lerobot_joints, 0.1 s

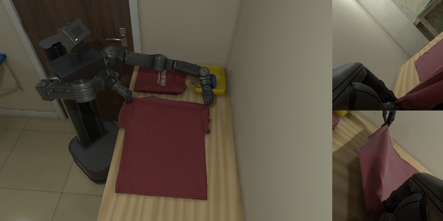R joints 115 -11 -104 126 60 -81 123, 300 144 108, 10 4 -99, 93 36 11, 0, tips 13 34 104, 19 43 106, 3 41 106, -11 39 103, -23 40 92. L joints 67 50 -51 32 135 -64 -82, 662 446 108, 43 -37 -83, -63 53 -56, 0, tips 14 -31 106, 18 -42 105, 3 -39 106, -10 -38 103, -23 -40 92. Torso joints 628. Base. Camera 1211 -473 1265, -45 47 -76, 72 70 1
{"right_j1.pos": 115.4, "right_j2.pos": -10.7, "right_j3.pos": -103.5, "right_j4.pos": 125.9, "right_j5.pos": 60.4, "right_j6.pos": -81.3, "right_j7.pos": 123.1, "right_grip.pos": 0, "right_thumb_x.pos": 12.8, "right_thumb_y.pos": 34.1, "right_thumb_z.pos": 104.2, "right_index_x.pos": 18.8, "right_index_y.pos": 43.4, "right_index_z.pos": 105.9, "right_middle_x.pos": 2.6, "right_middle_y.pos": 41.0, "right_middle_z.pos": 106.2, "right_ring_x.pos": -10.7, "right_ring_y.pos": 38.5, "right_ring_z.pos": 102.5, "right_little_x.pos": -22.8, "right_little_y.pos": 39.6, "right_little_z.pos": 92.2, "left_j1.pos": 66.9, "left_j2.pos": 50.5, "left_j3.pos": -50.8, "left_j4.pos": 32.4, "left_j5.pos": 134.6, "left_j6.pos": -64.0, "left_j7.pos": -82.4, "left_grip.pos": 0, "left_thumb_x.pos": 13.6, "left_thumb_y.pos": -30.5, "left_thumb_z.pos": 105.8, "left_index_x.pos": 18.2, "left_index_y.pos": -42.1, "left_index_z.pos": 105.5, "left_middle_x.pos": 3.2, "left_middle_y.pos": -38.8, "left_middle_z.pos": 105.7, "left_ring_x.pos": -10.3, "left_ring_y.pos": -38.4, "left_ring_z.pos": 102.6, "left_little_x.pos": -23.4, "left_little_y.pos": -40.1, "left_little_z.pos": 92.0, "t1.pos": 627.5, "forward.pos": 0.0, "left.pos": 0.0, "turn_left.pos": 0.0}

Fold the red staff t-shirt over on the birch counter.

{"right_j1.pos": 113.9, "right_j2.pos": -12.0, "right_j3.pos": -105.5, "right_j4.pos": 125.6, "right_j5.pos": 58.4, "right_j6.pos": -81.2, "right_j7.pos": 124.5, "right_grip.pos": 0, "right_thumb_x.pos": 19.2, "right_thumb_y.pos": 73.7, "right_thumb_z.pos": 75.8, "right_index_x.pos": 13.7, "right_index_y.pos": 15.8, "right_index_z.pos": 90.1, "right_middle_x.pos": 4.8, "right_middle_y.pos": 27.1, "right_middle_z.pos": 97.9, "right_ring_x.pos": -10.6, "right_ring_y.pos": 38.8, "right_ring_z.pos": 102.5, "right_little_x.pos": -23.1, "right_little_y.pos": 40.0, "right_little_z.pos": 92.1, "left_j1.pos": 65.0, "left_j2.pos": 51.2, "left_j3.pos": -51.0, "left_j4.pos": 34.4, "left_j5.pos": 134.1, "left_j6.pos": -61.4, "left_j7.pos": -81.6, "left_grip.pos": 0, "left_thumb_x.pos": 20.0, "left_thumb_y.pos": -76.4, "left_thumb_z.pos": 75.5, "left_index_x.pos": 14.4, "left_index_y.pos": -16.2, "left_index_z.pos": 90.9, "left_middle_x.pos": 5.4, "left_middle_y.pos": -26.3, "left_middle_z.pos": 98.0, "left_ring_x.pos": -10.3, "left_ring_y.pos": -39.2, "left_ring_z.pos": 102.6, "left_little_x.pos": -23.3, "left_little_y.pos": -40.7, "left_little_z.pos": 92.0, "t1.pos": 627.5, "forward.pos": 0.1, "left.pos": -0.1, "turn_left.pos": 0.0}
